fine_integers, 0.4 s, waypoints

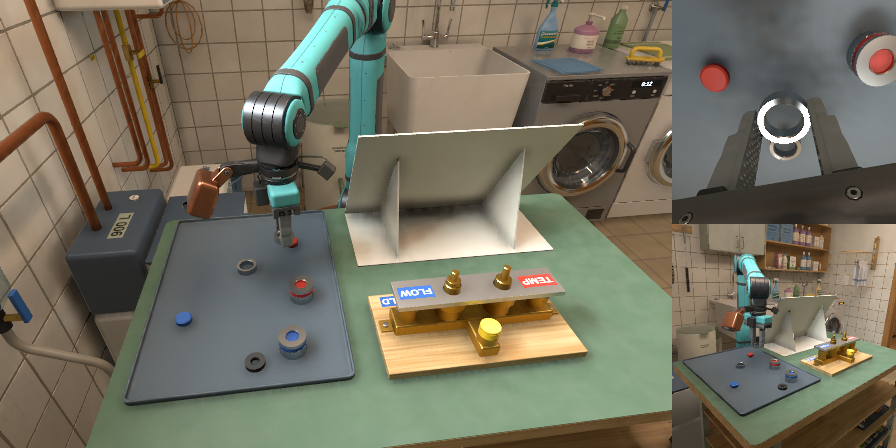R 556 -245 919, 0 -1 -100, 98 17 0, 36. Base. Camera 1201 -222 1392, -81 10 -58, 12 99 0
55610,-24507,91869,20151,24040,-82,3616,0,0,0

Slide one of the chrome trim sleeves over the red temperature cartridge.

60964,-18038,96563,19485,24586,14,3025,14,-19,-1
